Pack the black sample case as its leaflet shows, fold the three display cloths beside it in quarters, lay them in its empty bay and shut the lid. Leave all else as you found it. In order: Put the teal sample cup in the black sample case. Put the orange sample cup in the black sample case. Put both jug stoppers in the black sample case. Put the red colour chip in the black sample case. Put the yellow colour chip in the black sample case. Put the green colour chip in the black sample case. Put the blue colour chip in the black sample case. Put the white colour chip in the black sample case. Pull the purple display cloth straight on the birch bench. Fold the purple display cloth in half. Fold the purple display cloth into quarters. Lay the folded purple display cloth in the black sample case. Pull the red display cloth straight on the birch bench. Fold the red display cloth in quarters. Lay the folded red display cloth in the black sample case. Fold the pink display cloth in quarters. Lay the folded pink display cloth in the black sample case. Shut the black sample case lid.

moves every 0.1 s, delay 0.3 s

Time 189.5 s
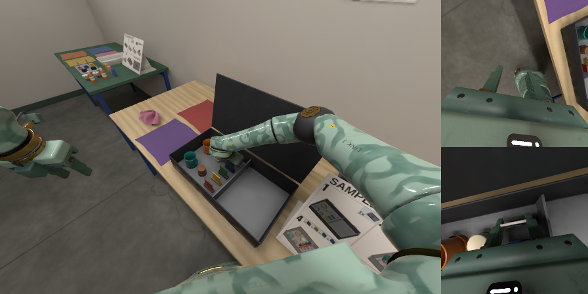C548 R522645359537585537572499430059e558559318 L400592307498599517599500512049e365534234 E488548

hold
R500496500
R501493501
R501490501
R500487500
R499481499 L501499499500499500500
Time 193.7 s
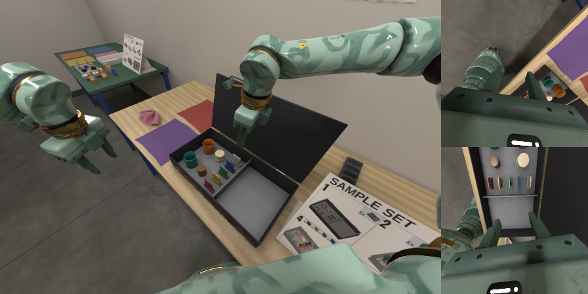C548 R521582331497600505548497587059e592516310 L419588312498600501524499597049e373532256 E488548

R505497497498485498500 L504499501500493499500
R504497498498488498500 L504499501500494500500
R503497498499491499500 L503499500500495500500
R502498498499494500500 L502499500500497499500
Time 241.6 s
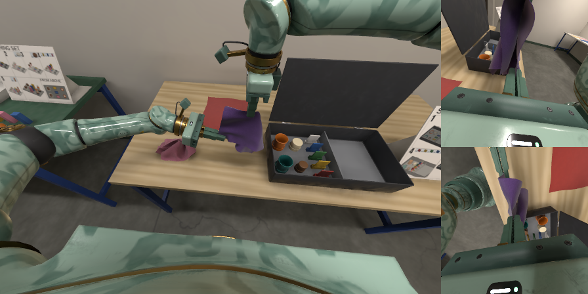C555 R522572327500600500512500599002e587513296 L503597328596523485484500401002e393563294 E505555

L488479502501499507500e491473500
L490478501501499508500e491472499
L490477501501499508500e493473499
L489477501501499507500e493473498
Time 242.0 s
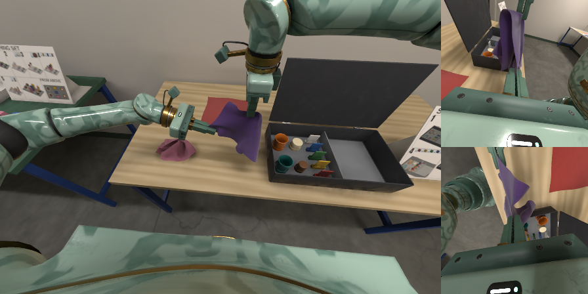C555 R522572327500600500512500599002e587513296 L496589329594531486486500401002e388553293 E505555

L490479501501499506500e495477498
L492483500501500506500e497482498
L494487500500500505500
L496492500
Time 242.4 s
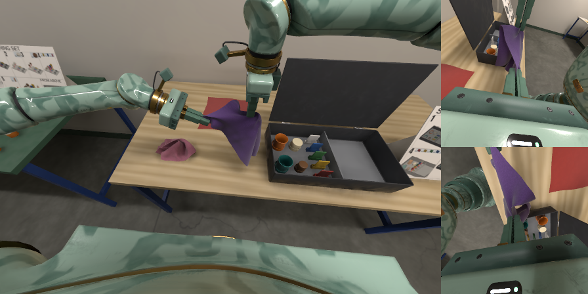C555 R522572327500600500512500599002e587513296 L492579330590542489488500401002e385542292 E505555

L498496500500500501500
hold
hold
hold
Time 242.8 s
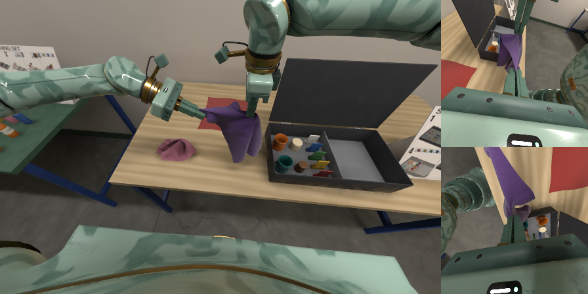C555 R522573328500600500512500599002e587513296 L490575330588547489488499401002e385538292 E505555

hold
hold
hold
hold
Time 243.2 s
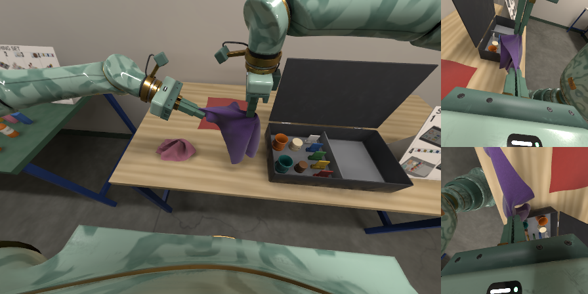C555 R522573328499600500512500599002e587513296 L490575330587547489488500401002e385538292 E505555

hold
R502499499500500500540
R502497499500500500540 L499499500
R503495499500500499539 L499498500
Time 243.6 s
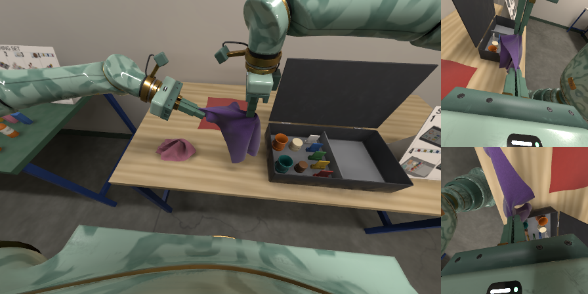C555 R522573328499600500512500599002e587513296 L490575330587547489488500401002e385538292 E505555

R504493499 L499498499
R506491499500500500500 L499497499501500501500
R508489498 L499496499501500502500
R510489498500500502500 L500495499500500503500
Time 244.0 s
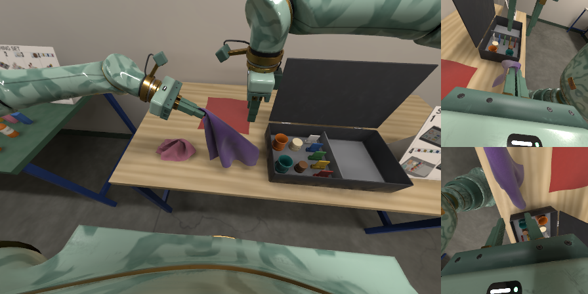C555 R523571327500600500512500599045e588512295 L489575330588547489488500401002e384538292 E505555

R511491497500500504500 L500494499500500503500
R514494497501500506500 L500493499501499504500
R516497496501500509500 L500492499501499506500
R519501495501500512500 L502490498501500508500
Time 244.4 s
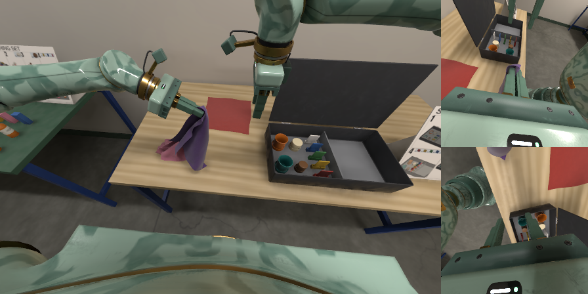C555 R527567327498600501512500599045e593511293 L489573330586550490488500401002e385536292 E505555

R521504495501500514500 L503489498501501508500
R523506495501500516500 L502489498501500509500
R523506495501500516500 L501489499501500510500
R522507494502500517500 L502488498501500510500
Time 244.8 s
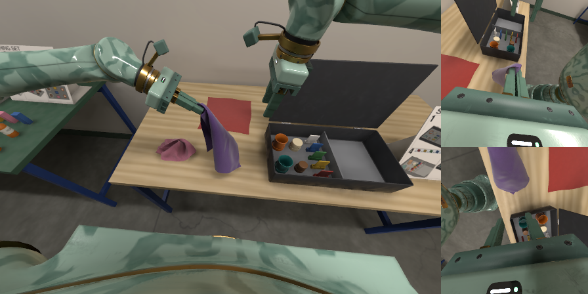C555 R534566325483599502512500599045e607517286 L489569330581558491489500401002e386529293 E505555

R521508495502500517500 L502488498501500510500
R519510495501500517500 L502488498501500510500
R514512495501500517500 L502488499501500509500
R509514496502500517500 L502488499501500509500
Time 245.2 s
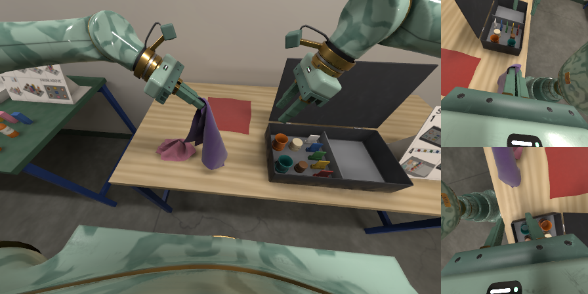C555 R543569323459591505512500599045e623528273 L490565329572569492489500401002e390521294 E505555

R504517497502500517500 L502488499501500509500
R500520497502500517500 L502488499501500509500
R496522498502500517500 L502488499501500509500
R494523498502500517500 L502488499501500508500
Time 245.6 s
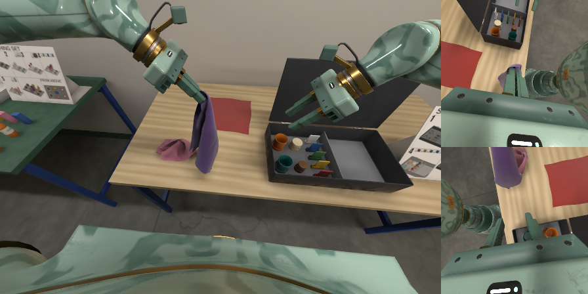C555 R549575322438578507512500599045e631538262 L491560329562578493489500401002e395513296 E505555

R493523498502500517500 L502488499501500508500
R493523497502500517500 L502488499501500509500e516481500
R493523497502500517500 L502488499501500509500e517480499
R495522498501501515500 L502488499501500508500e515482498
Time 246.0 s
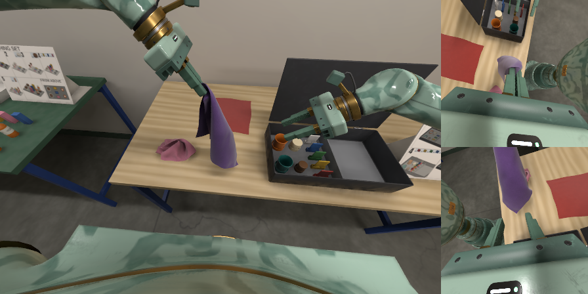C555 R547585321420560509511500599045e632548257 L492555329551586494489500401002e400506296 E505555

R495519498501501514500 L502490500501500507500
R495516498502500512500 L501492500501500506500
R496513499502500509500 L501493500501500504500
R498508499501500506500 L501495499500500503500
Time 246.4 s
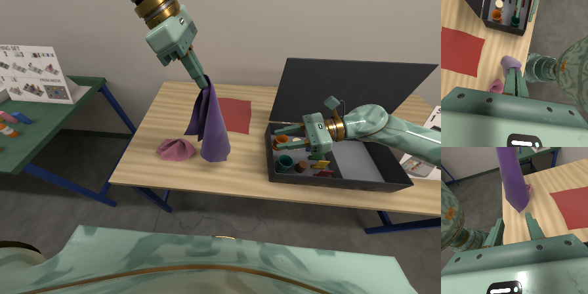C555 R544594320409539510512501599045e631557254 L492549328540591496489500401002e407498296 E505555

R498505499500500504500 L500497499500500502500
hold
hold
hold
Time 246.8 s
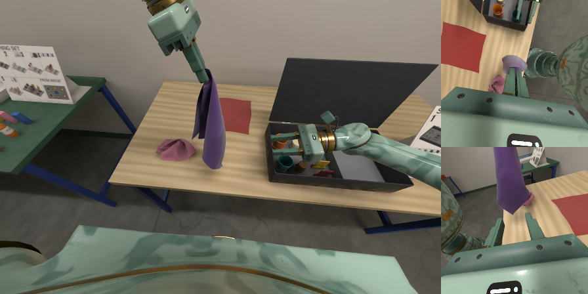C555 R543599320404527511512500599045e630563254 L493547328534594496489500401002e410495296 E505555

hold
hold
hold
hold
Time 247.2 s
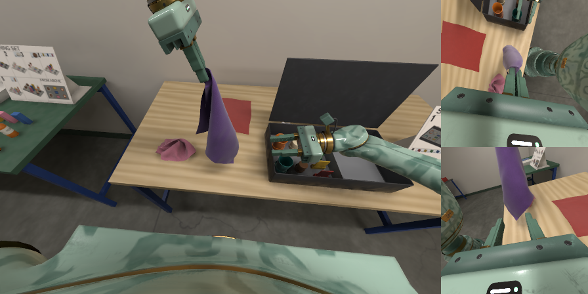C555 R543599320404526511512500599045e630563254 L493547328534594496489500401002e410495296 E505555

hold
hold
hold
hold
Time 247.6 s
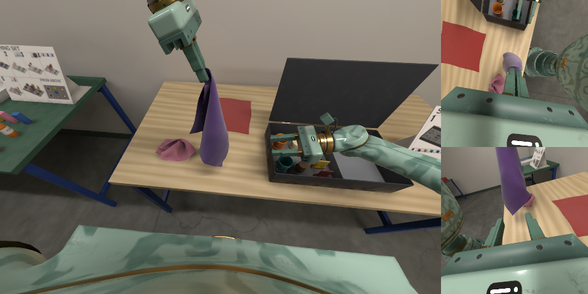C555 R543599320404526511512500599045e630563254 L493547328534594496489500401002e410495296 E505555

hold
hold
hold
hold
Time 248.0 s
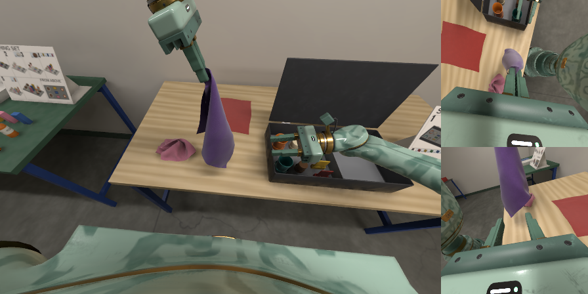C555 R543599320404526511512500599045e630563254 L493547328534594496489500401002e410495296 E505555

hold
hold
hold
hold
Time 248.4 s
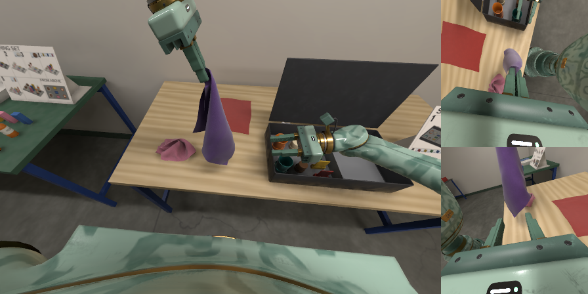C555 R543599320404526511512500599045e630563254 L493547328534594496489500401002e410495296 E505555

hold
hold
hold
hold
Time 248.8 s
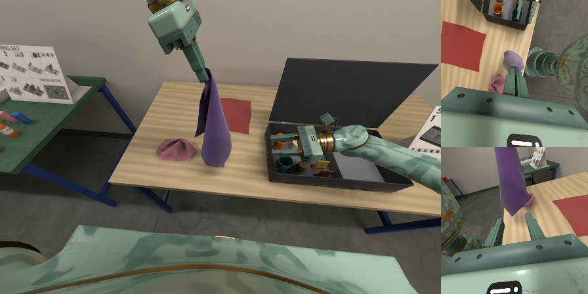C555 R543599320404526511512500599045e630563254 L493547328534594496489500401002e410495296 E505555

hold
hold
hold
hold
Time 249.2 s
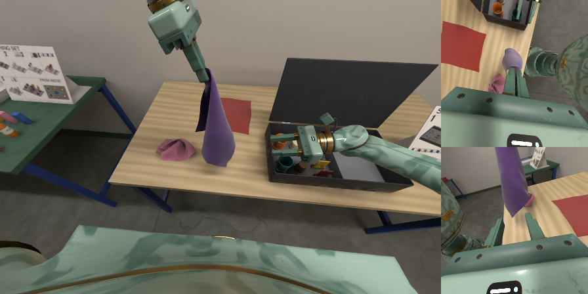C555 R543599320404526511512500599045e630563254 L493547328534594496489500401002e410495296 E505555

hold
hold
hold
hold
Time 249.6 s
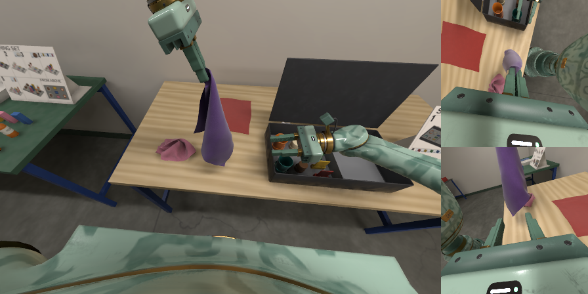C555 R543599320404526511512500599045e630563254 L493547328534594496489500401002e410495296 E505555

hold
hold
hold
hold
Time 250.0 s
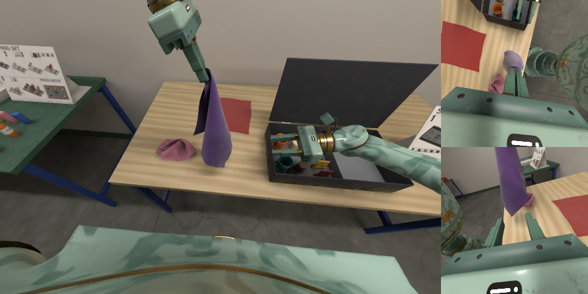C555 R543599320404526511512500599045e630563254 L493547328534594496489500401002e410495296 E505555

hold
hold
hold
hold
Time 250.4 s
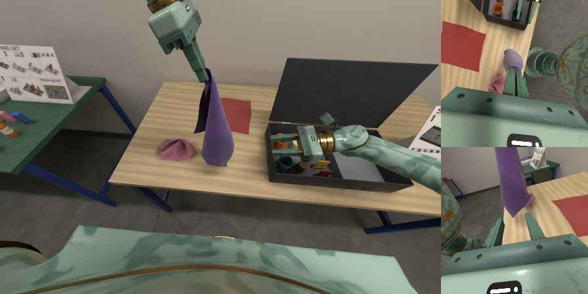C555 R543599320404526511512500599045e630563254 L493547328534594496489500401002e410495296 E505555

hold
hold
hold
hold
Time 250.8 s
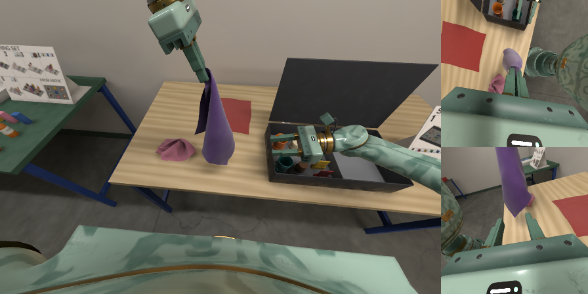C555 R543599320404526511512500599045e630563254 L493547328534594496489500401002e410495296 E505555

hold
hold
hold
hold
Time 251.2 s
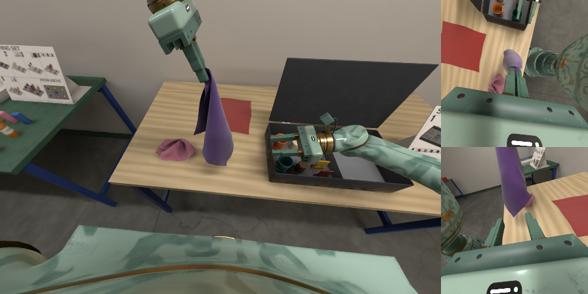C555 R543599320404526511512500599045e630563254 L493547328534594496489500401002e410495296 E505555

hold
hold
hold
hold
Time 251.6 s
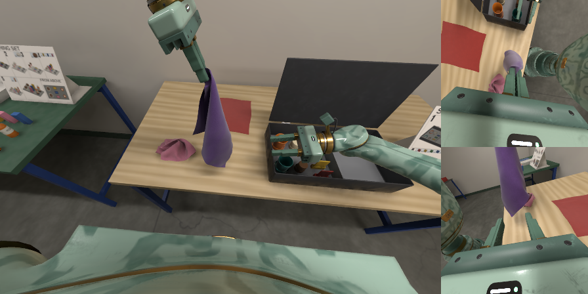C555 R543599320404526511512500599045e630563254 L493547328534594496489500401002e410495296 E505555

hold
hold
hold
hold
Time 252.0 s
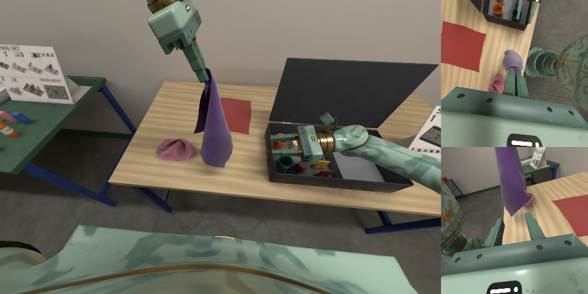C555 R543599320404526511512500599045e630563254 L493547328534594496489500401002e410495296 E505555

hold
hold
hold
hold
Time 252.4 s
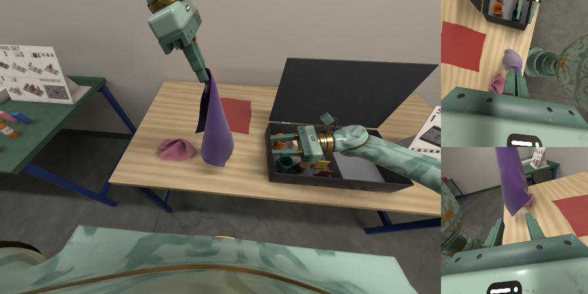C555 R543599320404526511512500599045e630563254 L493547328534594496489500401002e410495296 E505555

hold
hold
hold
hold
hold
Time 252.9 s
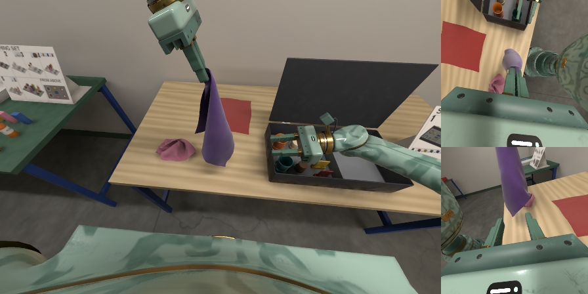C555 R543599320404526511512500599045e630563254 L493547328534594496489500401002e410495296 E505555

hold
hold
hold
hold
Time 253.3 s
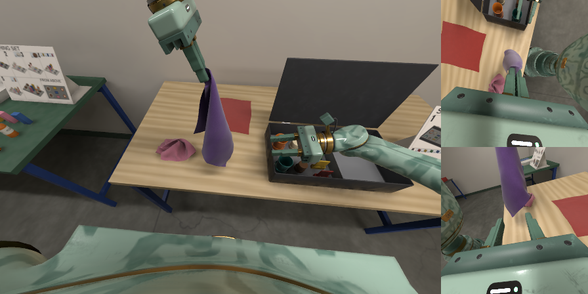C555 R543599320404526511512500599045e630563254 L493547328534594496489500401002e410495296 E505555

hold
hold
hold
hold
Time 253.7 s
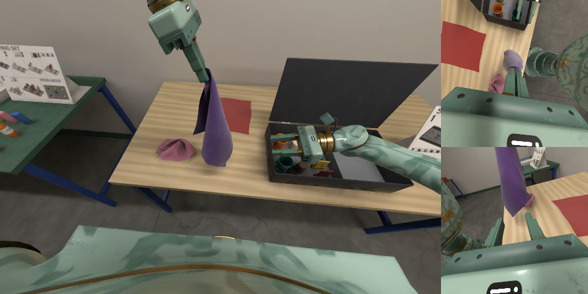C555 R543599320404526511512500599045e630563254 L493547328534594496489500401002e410495296 E505555

R500500500500500500495 L500499499500501500500
R500499500500499500500 L501499499500502500500
R500498501500498499500 L501500499500504500500
R499498502500498498500 L501500498501505500500
R499498502501497498500 L501500498501507501500
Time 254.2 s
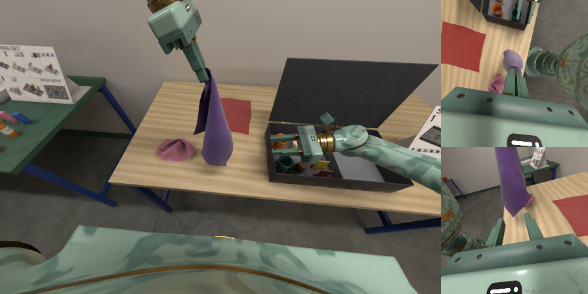C555 R543599320404526510511500599040e629563254 L493547328534594496487500401002e410495296 E505555

R499497502501495497500 L502499497500509501500
R499497503500494496500 L503500497500510501500
R498497504500494496500 L502500497501512501500
R498496504501494496500 L502500497501514501500
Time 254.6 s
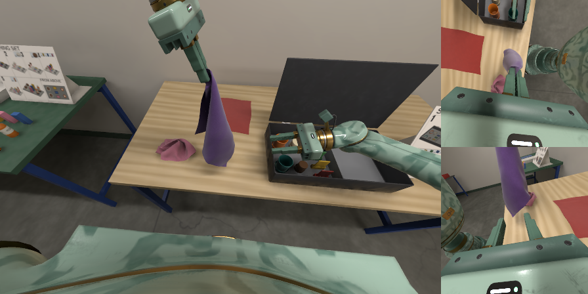C555 R543598321405529506506499600040e629562257 L494547328533594493477501403002e412495297 E505555

R498495505501493496500 L503500496501514502500
R499495505500493495500 L503500496501514502500
R499495505500493495500 L503499496501515501500
R498495505501492496500 L503499496501515501500
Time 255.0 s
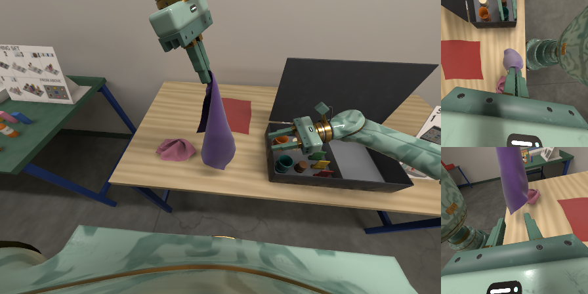C555 R542597323406535497496498600040e626561263 L495547326529595488459501409002e415496298 E505555

R498495504501492496500 L503500497501514502500
R499496505501493495500 L503500497501514502500
R499496505501493495500 L503500496501515501500
R498496505501492496500 L502500496501515501500
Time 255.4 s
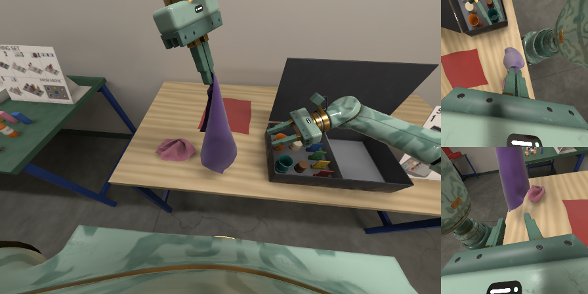C555 R542595325410541487485498599040e623559269 L496547325524596484440502420002e419495300 E505555

R498495505500492496500 L502500497501514502500
R498495505501493495500 L503499497501514502500
R497495505501493495500 L503499497501515501500e510495499
R496496505501493496500 L503499496501515501500
